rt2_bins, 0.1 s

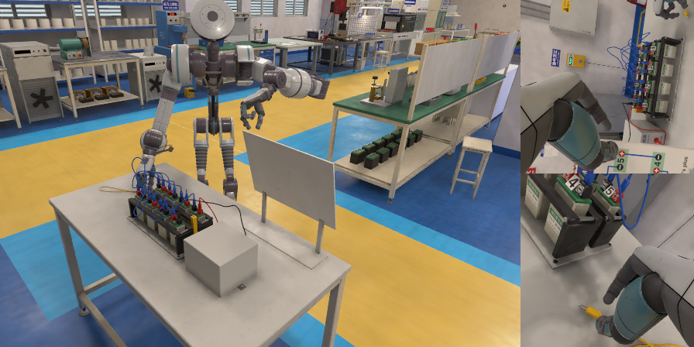R 659 -360 41, 2 -2 -100, 90 -44 3, 10, tips 21 37 153, 24 79 155, 9 54 93. L 833 139 422, 70 1 -72, -10 99 -8, 8, tips 21 -38 153, 24 -79 155, 9 -55 92. Base. Camera 2305 -80 920, -88 15 -44, 16 99 3

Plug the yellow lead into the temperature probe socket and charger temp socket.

0 128 129 124 128 128 128 234 128 128 128 128 128 128 128 128 128 128 128 128 128 128 128 238 128 128 128 128 128 128 128 128 128 128 128 128
